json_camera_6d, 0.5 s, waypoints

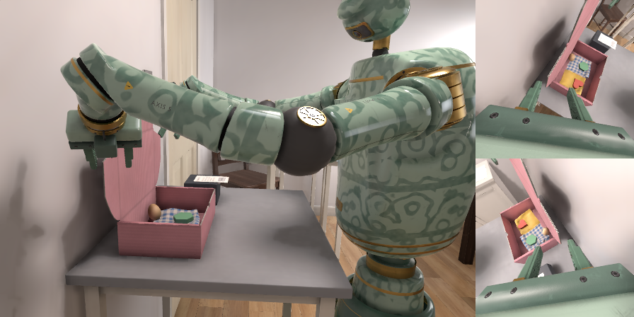R -221 -80 1063, -29 81 -51, -93 -10 36, 50. L -238 5 619, -22 55 81, 95 -4 29, 50. Base. Camera 369, 2 -98 -20
{"right": {"position": [-0.221, -0.080, 1.063], "rotation": [-0.244, -0.577, -0.779, -0.926, -0.101, 0.364], "gripper": 0.050}, "left": {"position": [-0.238, 0.005, 0.619], "rotation": [-0.195, -0.835, 0.514, 0.955, -0.042, 0.294], "gripper": 0.050}, "base": [0.000, 0.000, 0.000]}

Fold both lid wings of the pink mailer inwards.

{"right": {"position": [-0.237, -0.040, 1.037], "rotation": [-0.245, -0.576, -0.780, -0.925, -0.102, 0.366], "gripper": 0.050}, "left": {"position": [-0.255, 0.038, 0.655], "rotation": [-0.195, -0.835, 0.514, 0.955, -0.042, 0.294], "gripper": 0.050}, "base": [0.000, 0.000, 0.000]}
